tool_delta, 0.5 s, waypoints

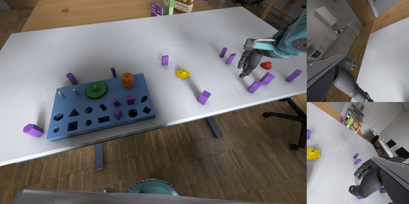R 309 312 341, -1 100 1, 32 0 95, 30, tips 15 24 125, 21 69 125, 4 70 125. L -503 205 216, 0 100 0, 87 0 -49, 96, tips 15 12 123, 21 -106 124, 4 -106 125. Camera 427, 0 83 55, 100 0 0

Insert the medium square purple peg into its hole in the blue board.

R414528537500499524499t500500500i500500500m500500500 L500500500
